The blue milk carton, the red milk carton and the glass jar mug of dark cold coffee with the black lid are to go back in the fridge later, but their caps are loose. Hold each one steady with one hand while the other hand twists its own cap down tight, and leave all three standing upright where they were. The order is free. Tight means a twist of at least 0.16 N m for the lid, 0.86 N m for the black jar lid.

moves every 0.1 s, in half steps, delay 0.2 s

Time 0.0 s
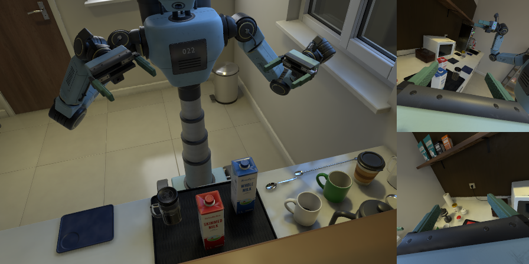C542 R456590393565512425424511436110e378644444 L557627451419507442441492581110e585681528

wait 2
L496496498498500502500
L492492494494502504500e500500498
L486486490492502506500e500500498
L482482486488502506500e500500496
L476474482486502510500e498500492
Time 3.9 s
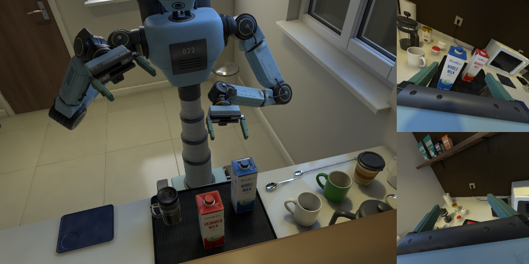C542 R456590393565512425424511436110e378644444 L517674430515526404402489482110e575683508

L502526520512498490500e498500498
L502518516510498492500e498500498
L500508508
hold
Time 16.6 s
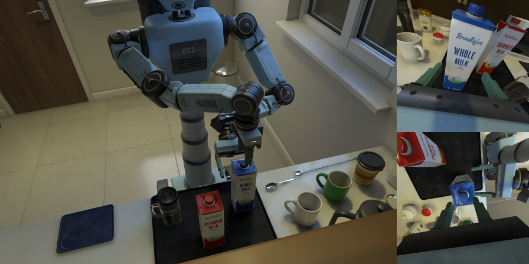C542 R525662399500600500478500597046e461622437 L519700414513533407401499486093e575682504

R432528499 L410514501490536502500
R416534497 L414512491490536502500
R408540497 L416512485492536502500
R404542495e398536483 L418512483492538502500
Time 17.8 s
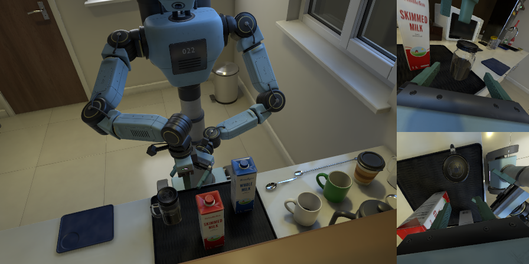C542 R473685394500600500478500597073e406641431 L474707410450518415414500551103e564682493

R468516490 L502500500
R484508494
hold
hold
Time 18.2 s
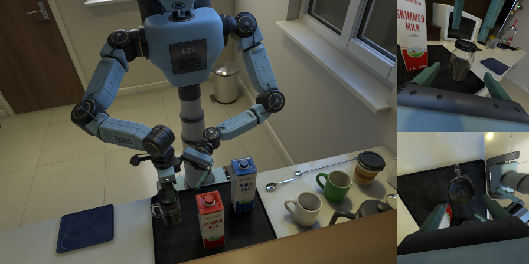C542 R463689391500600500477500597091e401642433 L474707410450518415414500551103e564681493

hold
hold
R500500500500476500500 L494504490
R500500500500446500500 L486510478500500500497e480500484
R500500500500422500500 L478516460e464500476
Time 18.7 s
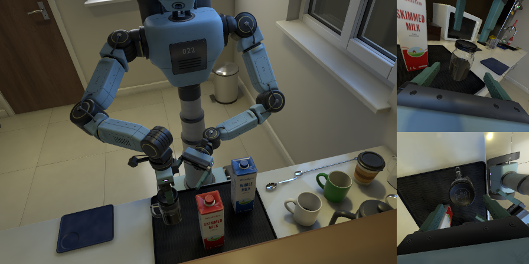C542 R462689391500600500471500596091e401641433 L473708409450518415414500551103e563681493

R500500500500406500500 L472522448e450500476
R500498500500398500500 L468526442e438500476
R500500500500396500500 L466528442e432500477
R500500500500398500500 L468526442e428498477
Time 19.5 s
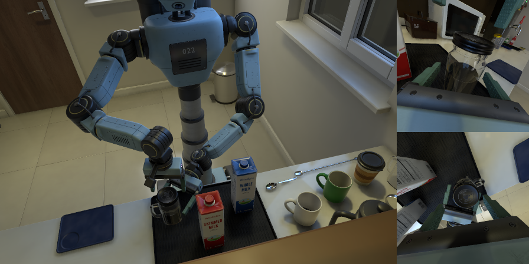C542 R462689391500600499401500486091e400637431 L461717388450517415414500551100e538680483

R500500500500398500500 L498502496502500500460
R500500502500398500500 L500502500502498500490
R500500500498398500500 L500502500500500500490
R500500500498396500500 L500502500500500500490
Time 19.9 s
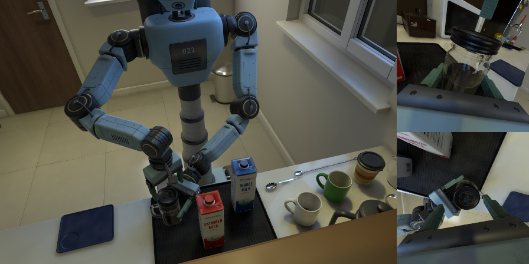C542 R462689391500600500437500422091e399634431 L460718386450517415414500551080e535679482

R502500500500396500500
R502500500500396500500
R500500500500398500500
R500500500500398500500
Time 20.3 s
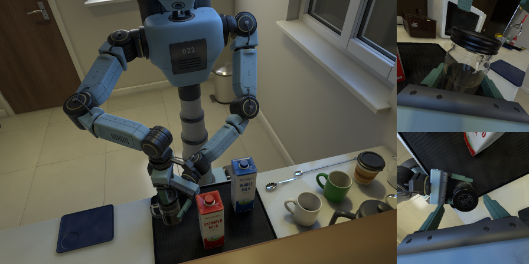C542 R463689391500600500509500400091e399633431 L460718386450517415414500551080e535679482

R500500500500396500500
R500500500500398500500
R500500500498398500500
R500500500498396500500
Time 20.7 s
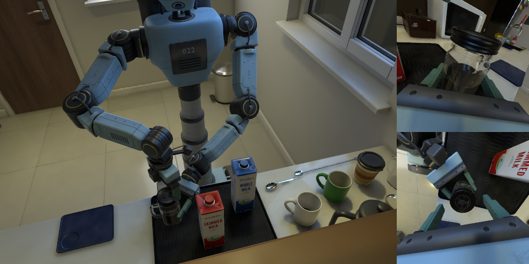C542 R462689391500600500575500434091e399631430 L460718386450517415414500551080e535679482

R500500500500396500500
R500500500500398500500
R500500500500402500500
R500500500500414500500
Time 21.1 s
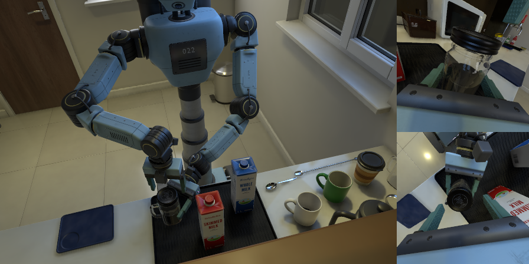C542 R463689391500600500600500504091e399630430 L460718386450517415414500551080e535679482

R500500498500434500500
R500500498500462500500
R500500500500486500500
hold
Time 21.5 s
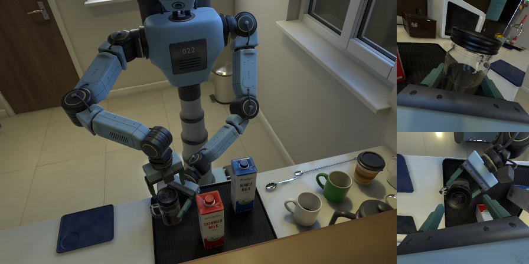C542 R462689391500600500586500551091e399629430 L460718386450517415414500551080e535679482

hold
R496510496
R492520494500500500495
R488534494
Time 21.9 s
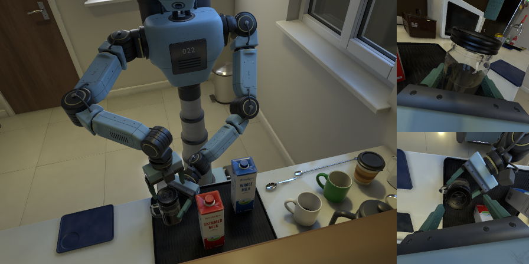C542 R462690391500600500586500552091e399629430 L460718386450517415414500551080e535679482

R490544494500502500495
R494540496
R498528498
R500514500
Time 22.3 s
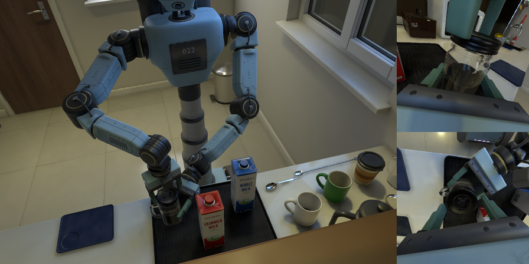C542 R460698390500600501586500551082e399633431 L460718386450517415414500551080e535679482

hold
R502500500
R500500500500500500492
hold
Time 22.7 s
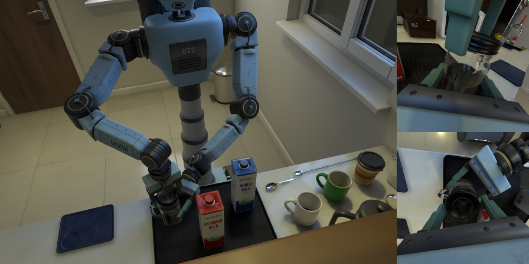C542 R460700390500600500586500551082e399634431 L460718386450517415414500551080e535679482

R500500500
R500500500500500500492
hold
hold
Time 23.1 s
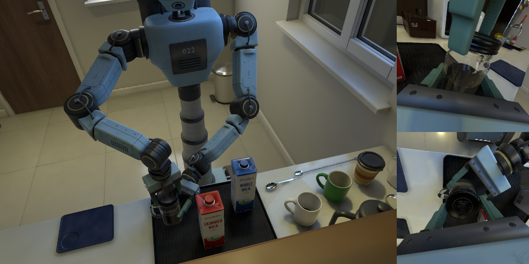C542 R460700390500600500586500551072e399634431 L460718386450517415414500551080e535679482

hold
R502500500500498500492
hold
R502500500500500500500
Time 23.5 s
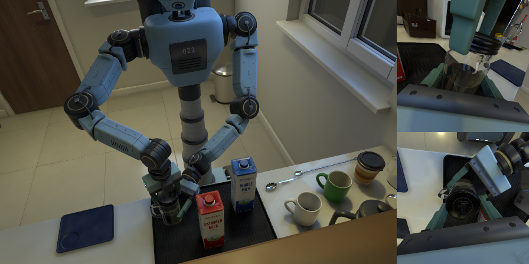C542 R460700390500600500586500552071e399634431 L460718386450517415414500551080e535679482

hold
R502500500500504500500
R502500500500524500500
R500500498500550500500
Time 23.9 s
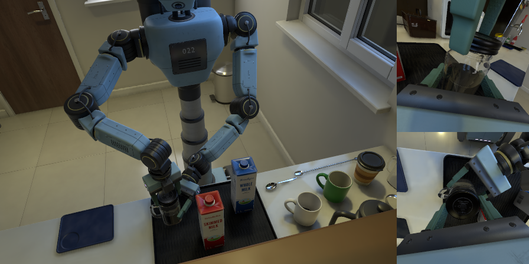C542 R460700390500600500586500551071e399634431 L460718386450517415414500551080e535679482

R500500498500576500500 L500502498
R500500498500592500500
R502500500500598500500
R502500500502602500500
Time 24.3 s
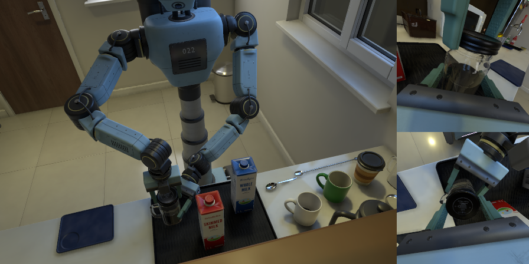C542 R460700389500600500600500503071e399635431 L460718386450517415414500551080e535679482

R502500500502602498500
R502500500500602498500
R502498500502600498500
R502498500502600498500
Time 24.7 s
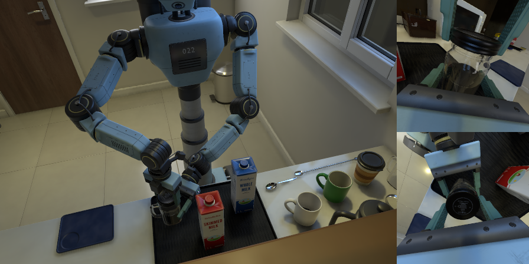C542 R460700390500600499575500434071e399636432 L460718386450517415414500551080e535679482

R502498500502600498500
R502498500502602498500
R502498498502600498500
R502496498502602498500
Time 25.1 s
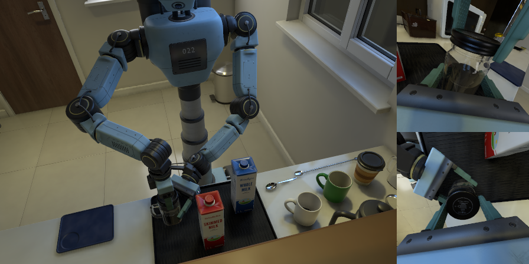C542 R460700390499600499512500401071e399638432 L460718386450517415414500551080e535679482

R502496498500602498500
R502496498500602498500
R502496498500602498500
R502496498500602498500
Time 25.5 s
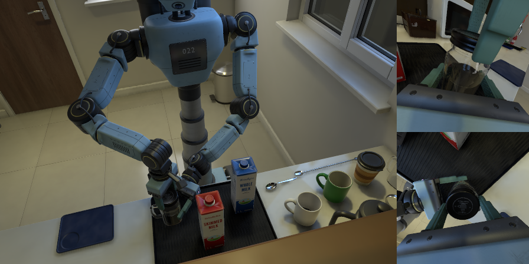C542 R460700390499600500441499419071e399640433 L460718386450517415414500551080e535679482

R502494498500600496500
R500494498500600496500
R500494498500602498500
R502494498500602498500
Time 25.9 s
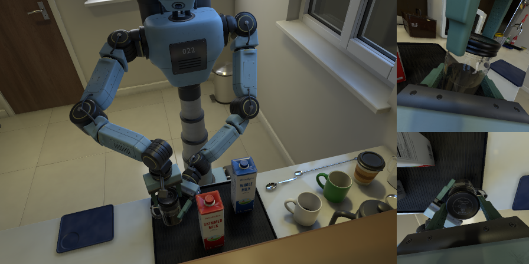C542 R460701390499600500402499480071e400643433 L460718386450518415414501551080e535679482

R502494498500602498500
R500494498500602498500
R500492498498600498500
R500492498498598498500
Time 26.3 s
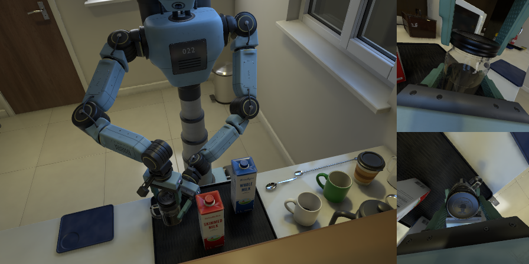C542 R460701390499600501415499552071e401646434 L460718386450517415414501551080e535679482

R502494498498588498500
R502494498498572498500
R502494498498546498500
R500496498498524498500
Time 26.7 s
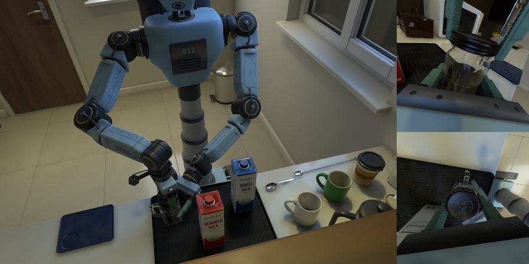C542 R460700390499600501456499590071e401648435 L460717387447517417416501554080e537679482

hold
hold
R502496498498512498510 L500504496502490500526
hold
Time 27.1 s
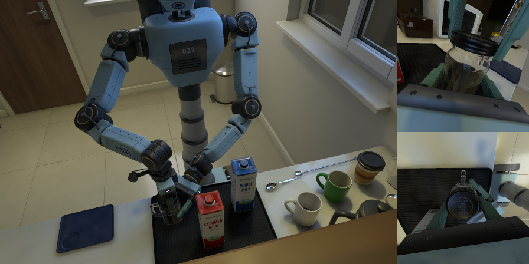C542 R460700390499600501461498592071e401648435 L460717387446517418416501555080e537679482

R500500502498508500500
hold
R498502500500502500510 L502500500
R498492500 L508496510
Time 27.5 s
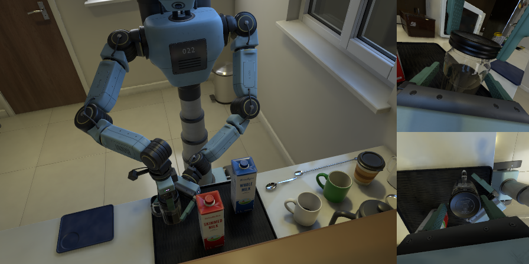C542 R460700389500600500466500594081e401648435 L460718386449518416415500552106e536679482

R498480500 L516494524
R500466502 L528488544498498500500
R500456500 L538482560
R500460500 L548472564500494500500
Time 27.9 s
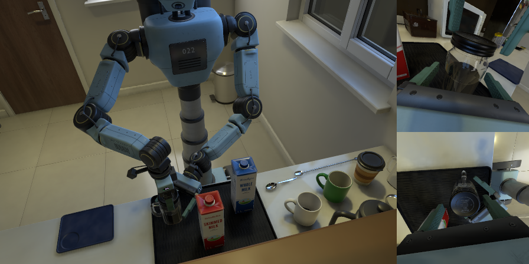C542 R460696390500600500466500594091e401647435 L463717392450518415414500551106e542682486

R502470500 L554460558502486500500
R508476504 L560446542506476500500
R518472510 L564438526508468500500
R532458518 L562436510508464500500
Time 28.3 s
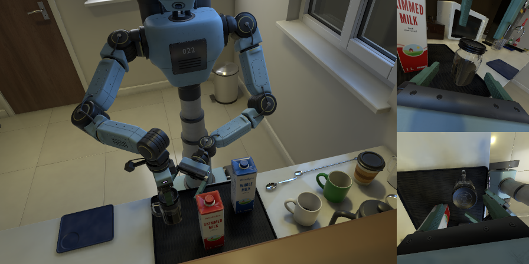C542 R461688390500600500466500594091e401644433 L475709404459520411409499542106e558683492

R544442524e522460482 L558440498508462500500
R554426528e526438476 L550446486508462498500
R560420532e530424476 L540456476510462498500
R562418534e538416478 L530470464510462500500
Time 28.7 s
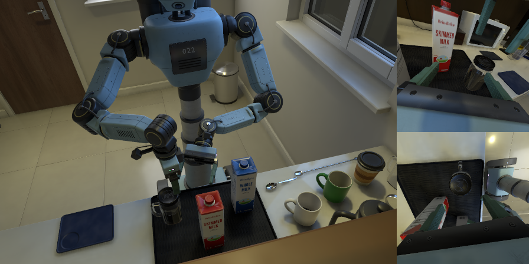C542 R470676394500600500466500594091e405636430 L487696404485526405401499516106e561682492

R560418534500498500492e540418484 L522480454508464500493
R556422530e540422490 L516496448508466498500
R550432526502500500492e540436494 L512506448508470498491e460492480
R536452520e530452498 L506510460506478500500e452490474
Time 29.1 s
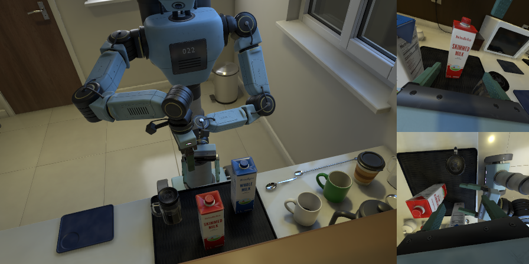C542 R483659401500600500465500594083e414618426 L492692395510532406401499489099e549681486

R524470514500500500492e520466500 L504508474504484500500
R512484506e506474502 L500504486
R504496502500500500492e500490502 L500502496500498500500
R500500500
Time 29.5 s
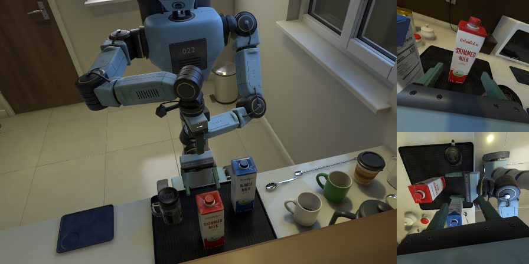C542 R489651404500600500466500594069e418610426 L493693388522534409403500477090e541679482

R500498498500500500492
hold
R500500500500500500494
hold
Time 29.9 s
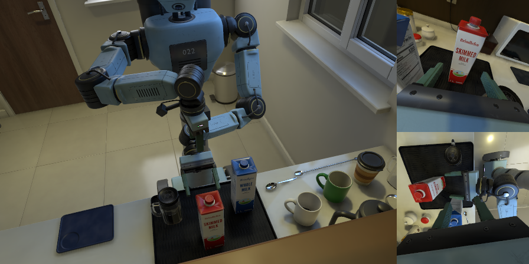C542 R489651404500600500466500594053e418610426 L493693388522534409403500477090e541680482

hold
R500500500500484500500 L502504494
R498500500500456500500 L504508482500500500497
R500500500500428500500 L508512464
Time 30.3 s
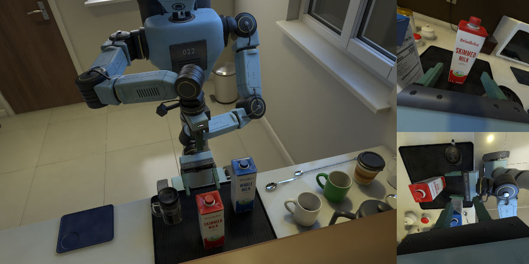C542 R489651404500600500462500592047e419610426 L493694388522534409403500477090e542680482

R500502500500408500500 L510516448500502500497
R500502500500396500500 L514520438
R500500500500392500500 L514522436500502500497
R500498500500390500500 L514522436
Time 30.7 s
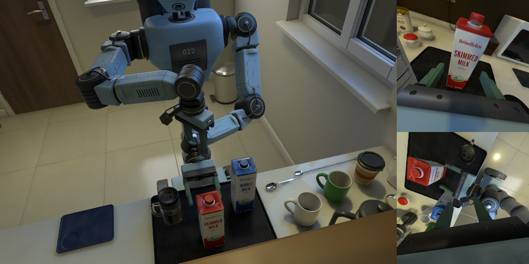C542 R489651404500600500415500552047e419610426 L496697378521534408403500477084e539676478

R500500500498390498500 L512522438500504500497
R500500500498392498500 L510520448
R500500500500392500500 L508514462500502500497
R500500500500392500500 L504508478
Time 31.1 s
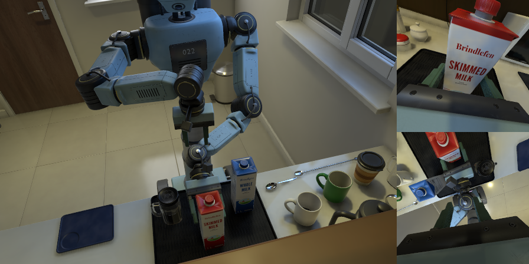C542 R488651404500600500403500474047e418611426 L499701365520534408402500479078e535671472

R500500500500390500500 L502504492502500500497
R500500500498390500500
R500500500498392500500 L500498500500500500497
R500500500500392500500
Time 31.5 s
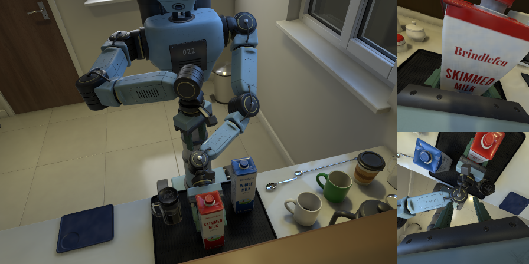C542 R488651404500600500452500413047e418611426 L499702362520535408402500479072e533669471

R500500500500392500500 L498500500500500500497
R500500500500402500500
R500500500500420500500
R500500500500448500500
